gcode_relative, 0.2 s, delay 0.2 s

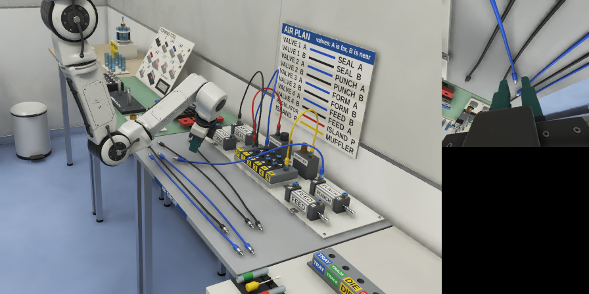R 750 -58 941, 17 41 -90, -91 -29 -30, 20. Base. Camera -377 -982 1615, 73 53 -42, 61 -79 5

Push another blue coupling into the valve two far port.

G91 G1 X3.2 Y11.3 Z-7.8 A4.3 B3.4 C-1.4 S20.3
